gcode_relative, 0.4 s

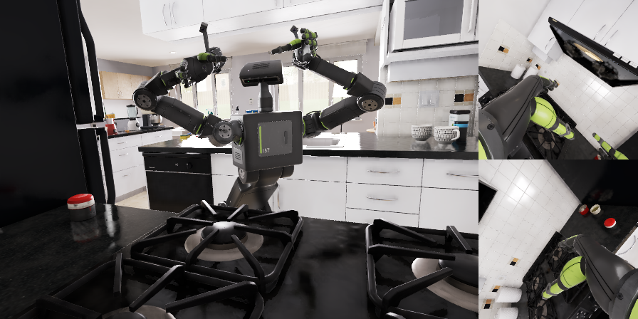R 371 -365 1299, 98 7 -18, 2 -97 -26, 96, tips 15 -12 123, 21 106 124, 4 106 125, -13 107 122, -28 104 102. L 376 -103 1362, 32 -94 -12, -93 -28 -25, 96, tips 15 12 123, 21 -106 124, 4 -106 125, -13 -107 122, -28 -104 102. Camera 1119 -566 1184, -92 36 -19, 37 93 -5

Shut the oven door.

T1 G91 G1 X-0.2 Y-0.2 Z-0.1
T2 G91 G1 X0.0 Y8.9 Z-13.0 A0.7 B1.4 C-2.5 S96.0
